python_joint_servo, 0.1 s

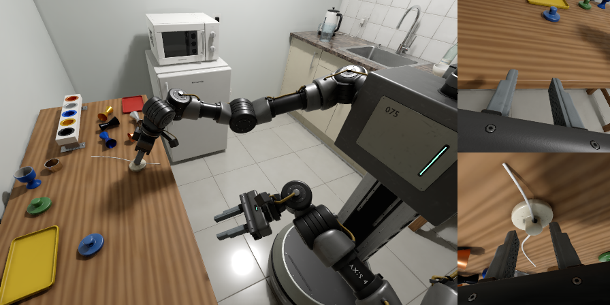R joints 64 19 -2 47 -48 -81 57, 781 -431 54, 44 -18 -88, 37 93 0, 39. L joints 62 10 -81 104 0 -81 -105, 623 -54 77, 89 -21 -41, -23 -97 0, 40. Torso joints 673. Camera 746 206 595, -34 -66 -67, -91 41 5
right.servo_j([1.123, 0.337, -0.041, 0.816, -0.832, -1.415, 0.996])
right.gripper.move(0.039)
left.servo_j([1.076, 0.176, -1.408, 1.812, 0.003, -1.419, -1.836])
left.gripper.move(0.040)
torso.move(0.673)

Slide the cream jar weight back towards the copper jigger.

right.servo_j([1.054, 0.245, 0.246, 1.054, -1.074, -1.696, 1.072])
left.servo_j([1.076, 0.177, -1.408, 1.812, 0.003, -1.419, -1.836])
